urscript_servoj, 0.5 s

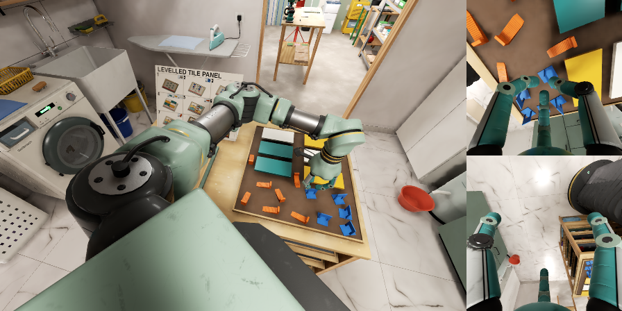R joints -8 101 12 115 -113 108 82, 346 -478 266, 0 0 -100, 0 100 0, 142, tips 0 -82 147, 71 41 147, -71 41 147. L joints 76 30 -90 95 -134 102 80, 508 132 84, -1 0 -100, 69 72 0, 19, tips 0 17 147, 15 -9 147, -15 -9 146. Torso joints 490. Base. Head 50 50. Camera 76 56 642, 42 49 -77, 76 -65 0
servoj([-0.1348, 1.7578, 0.2022, 2.0059, -1.9771, 1.8809, 1.4345]) # right
rq_move(0) # right
set_thumb([0.000, -0.082, 0.147]) # right
set_index([0.071, 0.041, 0.147]) # right
set_middle([-0.071, 0.041, 0.147]) # right
servoj([1.3274, 0.5192, -1.5637, 1.6498, -2.3444, 1.7820, 1.3906]) # left
rq_move(221) # left
set_thumb([0.000, 0.017, 0.147]) # left
set_index([0.015, -0.009, 0.147]) # left
set_middle([-0.015, -0.009, 0.146]) # left
set_torso([0.490])
set_base([0.000, 0.000, 0.0000])
set_head([0.8648, 0.8698])

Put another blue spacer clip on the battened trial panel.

servoj([1.3131, 0.4666, -1.5623, 1.5836, -2.3501, 1.7635, 1.3887]) # left
set_thumb([0.000, 0.018, 0.147]) # left
set_index([0.016, -0.010, 0.147]) # left
set_base([0.000, 0.000, -0.0002])
set_head([0.8625, 0.8698])
